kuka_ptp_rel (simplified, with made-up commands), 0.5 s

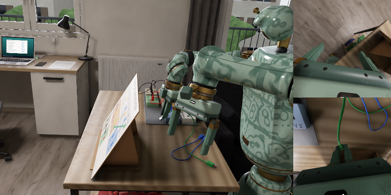R joints 96 30 -86 107 -136 105 28, 503 -88 113, 19 6 -98, -27 96 1, 14. L joints 138 59 -116 109 -120 108 -134, 503 344 237, 20 15 -97, 57 -82 -1, 110. Torso joints 268. Base. Camera 662 932 582, -7 -93 -36, -100 5 6

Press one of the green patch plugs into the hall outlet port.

R: PTP_REL {A1 1.36, A2 7.06, A3 -0.79, A4 -0.13, A5 11.73, A6 11.15, A7 -3.38}
R: GRIP(0.0)
